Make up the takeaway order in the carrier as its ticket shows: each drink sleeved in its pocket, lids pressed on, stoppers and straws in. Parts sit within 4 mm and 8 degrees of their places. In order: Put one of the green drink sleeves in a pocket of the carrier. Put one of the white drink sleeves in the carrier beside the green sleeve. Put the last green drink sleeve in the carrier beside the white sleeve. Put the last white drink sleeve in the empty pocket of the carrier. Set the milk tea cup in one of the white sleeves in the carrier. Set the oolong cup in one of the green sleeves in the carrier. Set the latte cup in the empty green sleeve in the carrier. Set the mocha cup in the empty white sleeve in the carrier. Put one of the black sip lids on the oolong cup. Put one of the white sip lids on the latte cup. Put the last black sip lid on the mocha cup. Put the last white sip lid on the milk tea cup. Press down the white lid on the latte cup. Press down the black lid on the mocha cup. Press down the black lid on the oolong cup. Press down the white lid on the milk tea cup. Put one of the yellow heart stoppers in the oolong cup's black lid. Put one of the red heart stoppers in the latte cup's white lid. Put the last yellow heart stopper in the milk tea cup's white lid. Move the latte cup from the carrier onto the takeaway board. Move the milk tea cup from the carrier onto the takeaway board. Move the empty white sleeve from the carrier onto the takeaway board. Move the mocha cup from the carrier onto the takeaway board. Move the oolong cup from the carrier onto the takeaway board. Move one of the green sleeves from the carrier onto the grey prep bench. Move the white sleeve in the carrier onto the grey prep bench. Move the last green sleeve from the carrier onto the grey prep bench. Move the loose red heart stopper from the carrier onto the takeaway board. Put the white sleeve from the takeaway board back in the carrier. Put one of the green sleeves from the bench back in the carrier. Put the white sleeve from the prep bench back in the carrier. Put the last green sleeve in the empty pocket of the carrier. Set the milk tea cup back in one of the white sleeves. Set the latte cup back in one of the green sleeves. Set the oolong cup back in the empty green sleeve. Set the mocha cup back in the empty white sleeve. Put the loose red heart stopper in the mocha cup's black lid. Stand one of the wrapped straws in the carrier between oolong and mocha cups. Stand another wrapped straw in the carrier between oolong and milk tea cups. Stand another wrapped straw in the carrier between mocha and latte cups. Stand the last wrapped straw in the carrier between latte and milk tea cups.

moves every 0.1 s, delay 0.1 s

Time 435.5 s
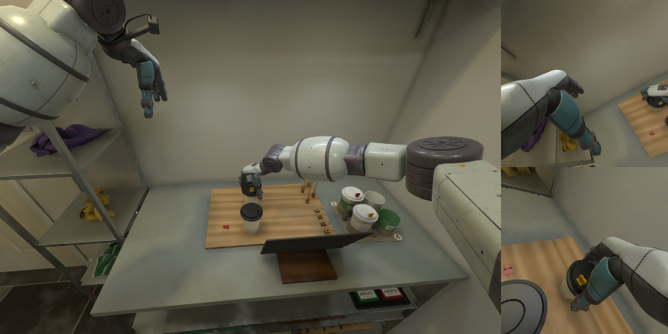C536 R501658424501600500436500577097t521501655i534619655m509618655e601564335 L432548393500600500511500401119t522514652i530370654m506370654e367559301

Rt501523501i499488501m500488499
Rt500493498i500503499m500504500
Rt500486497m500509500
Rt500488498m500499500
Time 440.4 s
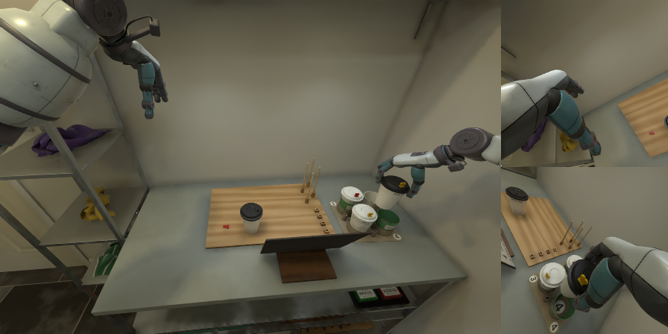C536 R640626392501600500442500581084t521506654i533611654m509609654e667549264 L431549394500600500511500401119t522514652i530370654m506370654e367559301

R519527496t501510500
R508525497
R502517499
R499507500
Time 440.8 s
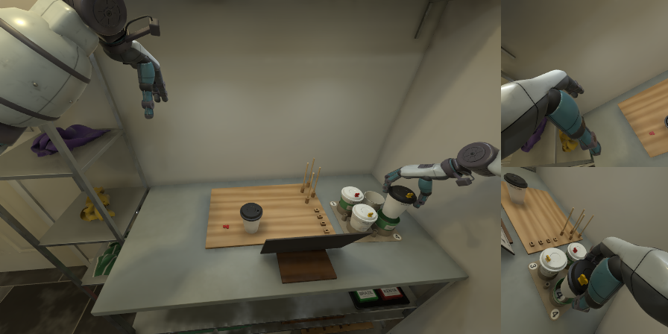C536 R647637390501600500442500581083t521506654i533611654m509609654e667551263 L432549394500600500511500401119t522514652i530370654m506370654e367559301

hold
hold
hold
hold
R499511500500501498500
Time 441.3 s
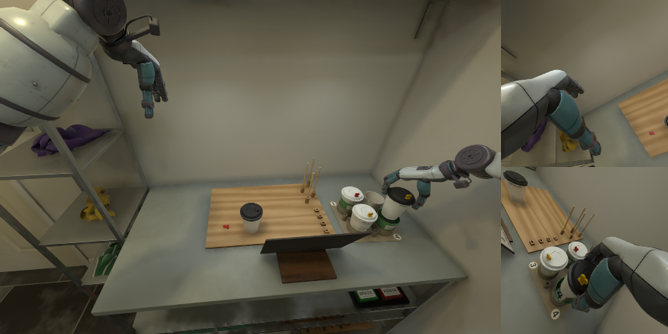C536 R647638391501600500442500581083t521506654i533611654m509609654e667552263 L432549394500600500511500401119t522514652i530370654m506370654e367559301

R498523499501501497500
R498532499
R500533500
R500531500e496503512
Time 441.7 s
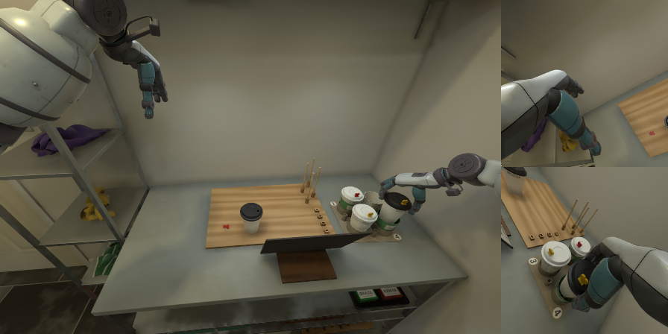C536 R647647391504600501442501582083t521506654i533611654m509609654e667553265 L432549394500600500511500401119t522514652i530370654m506370654e367559301

R501526500e497503509
R500519500
R500515498
R500504500
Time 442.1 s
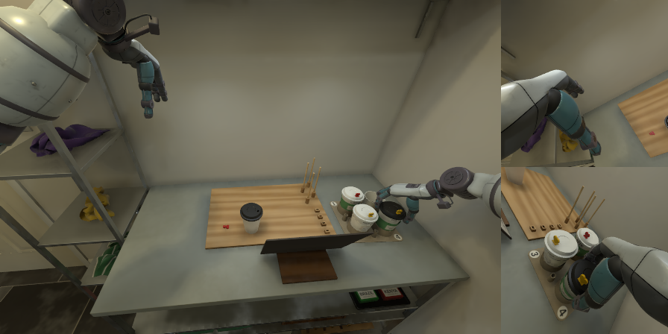C536 R647659389504600501442501582083t521506654i533611654m509609654e665555268 L432548393500600500511500401119t522514652i530370654m506370654e367559301

R500501499
hold
hold
R499500500
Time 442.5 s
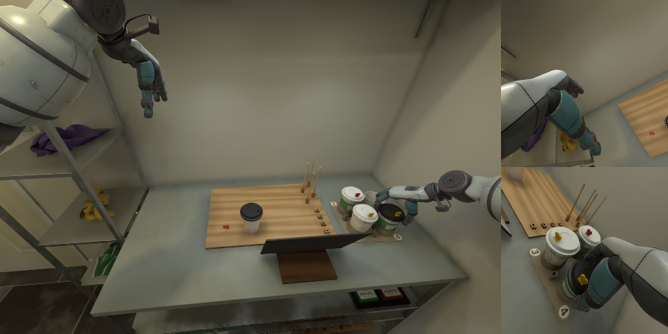C536 R647661390504600501443501582083t521506654i533611654m509609654e665556269 L432548393500600500511500401119t522514652i530370654m506370654e367559301

hold
R500500500
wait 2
R499501500t501507500i500496500m500497500
Rt500502500i500499500m500499500
R500500500t500499500i500501500m500501500
hold
Ri500501500m500501500
Rt500499500i500501500m500501500
Rt500497500i500503500m500503500
Rt500493500i500507500m500508500
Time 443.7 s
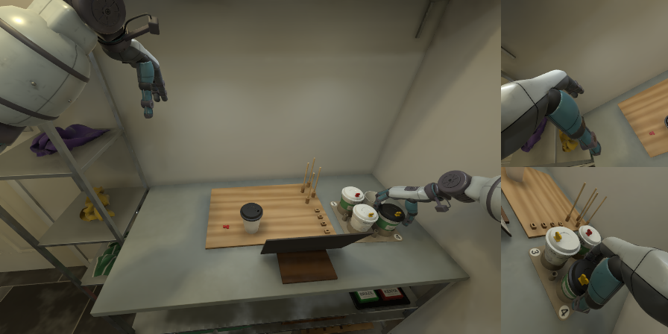C536 R647661390504600501442501582087t521504653i534613654m509610654e665556269 L432548393500600500511500401119t522514652i530370654m506370654e367559301

Rt501490500i500509500m500511500
Ri500507500m500510500
hold
Rt500499500m500502500
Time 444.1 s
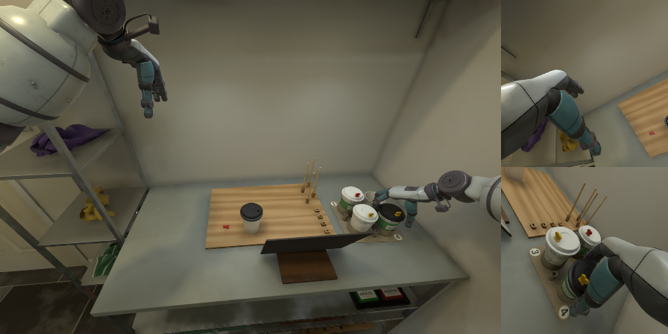C536 R647661390504600501442501582108t522494653i534623654m509622654e665556269 L432548393500600500511500401119t522514652i530370654m506370654e367559301

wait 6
R500498500
R500489500
R499478500
R496470500
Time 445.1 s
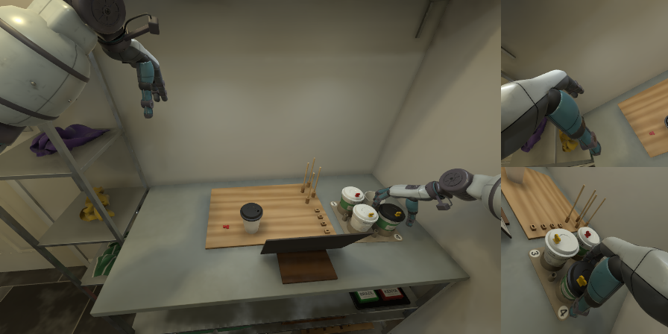C536 R647658390504600501442501582109t521493653i534623654m509623654e665555268 L432548393500600500511500401119t522514652i530370654m506370654e367559301

R489468499
R473473500
R459481500
R449490500499501500500e499495503
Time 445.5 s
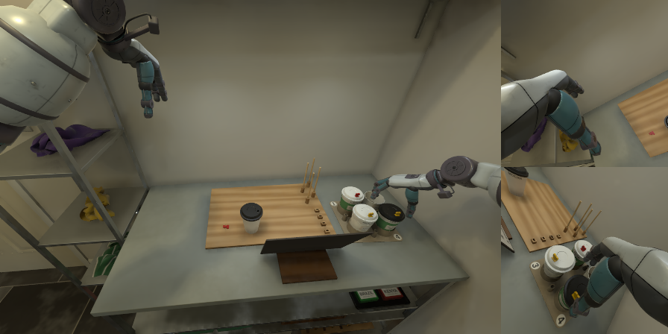C536 R638645390504600502443501582109t521493653i534623654m509623654e667552265 L432548393500600500511500401119t522514652i530370654m506370654e367559301

R445496500e497495509
R444498500500500501500
R444500499
R444501499500500501500
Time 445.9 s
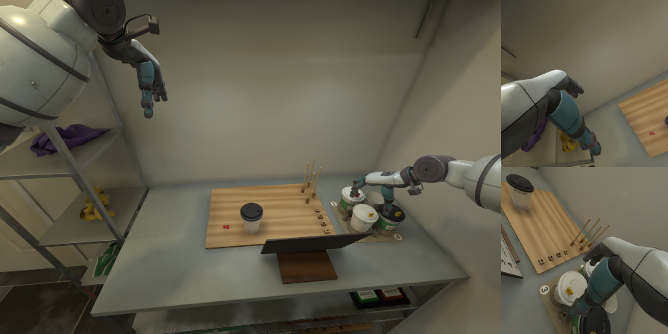C536 R615643390504600501443501582109t521493653i534623654m509623654e666551268 L432548393500600500511500401119t522514652i530370654m506370654e367559301

R444501499
R444500500500500501500e490498522
R444500500500501501500e489498524
R444500500e487500526
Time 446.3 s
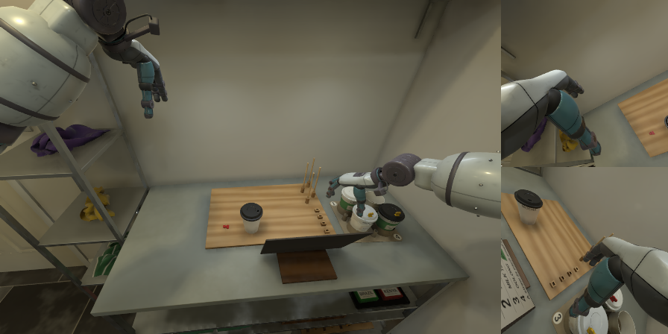C536 R590644390503600501444501583109t521493653i534623654m509623654e662552276 L432548394500600500511500401119t522514652i530370654m506370654e367559301

R444503498e485503528
R444499500500500501500e484502528 L500498500
R444501499e482503529
R444502499e480505530
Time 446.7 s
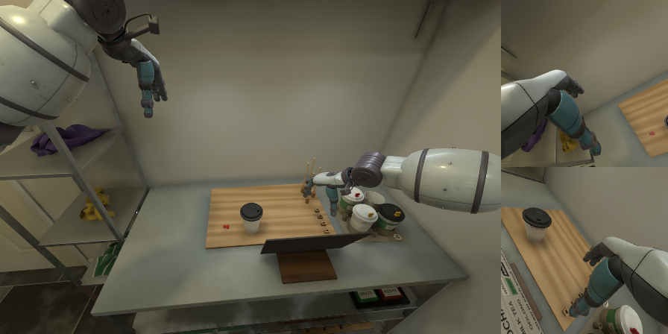C536 R565644390502600500445501583109t521493653i534623654m509623654e656552288 L432548394500600500511500401119t522514652i530370654m506370654e367559301

R444499500e478505531
R444500499500500501500e476505531
R445501499e474507531
R445499501e471506531
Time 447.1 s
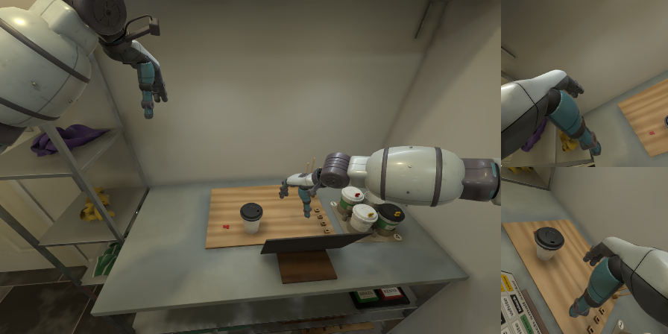C536 R541644389501600500445501583109t521493653i534623654m509623654e646554302 L432548394500600500511500401119t522514652i530370654m506370654e367559301

R445501500e468507532
R444501500501501501500e467508531
R445503499e465509529
R451504500e467510526
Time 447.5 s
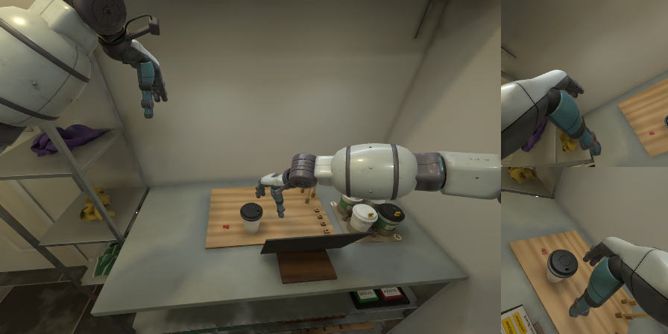C536 R516645389501600500446500584109t521493653i534623654m509623654e632557316 L432548394500600500511500401119t522514652i530370654m506370654e367559301

R459505500e470509521
R474512498
R487511500
R497508500
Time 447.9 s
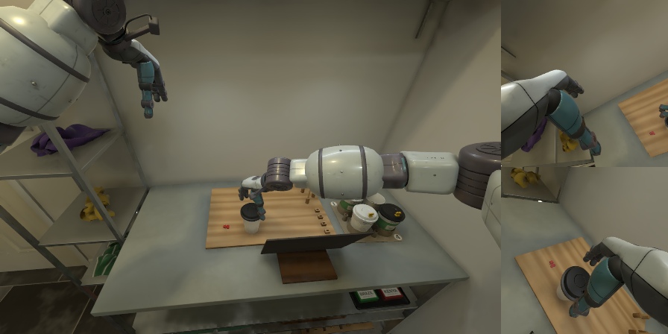C536 R501648389501600501446500584109t521493653i534623654m509623654e620561325 L432548394500600500511500401119t522514652i530370654m506370654e368559301

hold
hold
R500500500
hold
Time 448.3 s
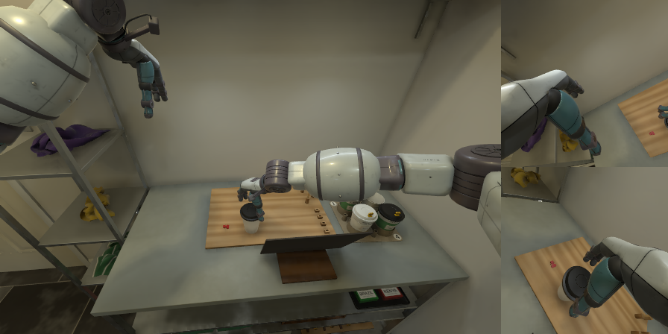C536 R500650389500600501446499584109t521493653i534623654m509623654e618562326 L432548394500600500511500401119t522514652i530370654m506370654e367559301

hold
R500512500t500502500i500498500m500498500
R501523501500501500500t500503500
R501524500t500511502i500494501m500494500
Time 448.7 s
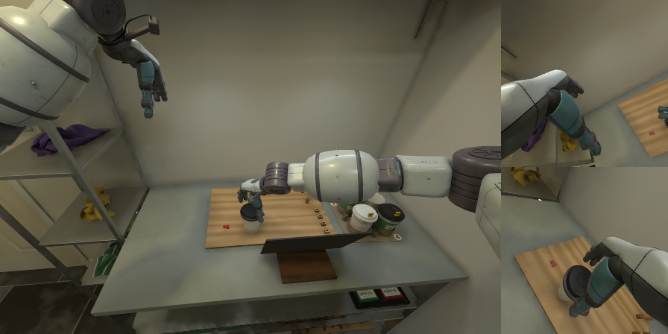C536 R501653389500600501446500584107t522494653i534622654m509622654e618564326 L432548394500600500511500401119t522514652i530370654m506370654e367559301

R500514501t500501500i500499500m500499500
R500507500
hold
hold
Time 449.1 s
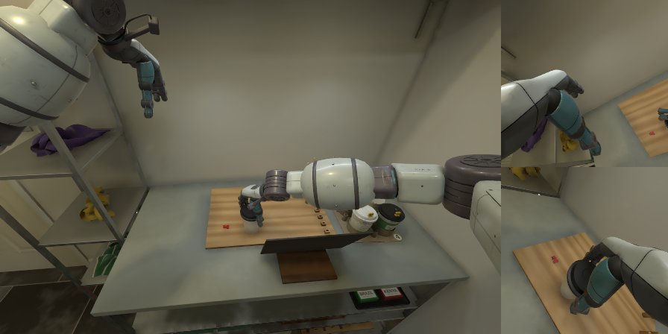C536 R501659389500600501446500584102t521497654i534620655m509620654e617568325 L432548394500600500511500401119t522514652i530370654m506370654e367559301

hold
Rt500501500i500498500m500498500
Rt500504500i500494500m500495500
Rt500508500i500491500m500491500
Rt500510500i500490500m500490500
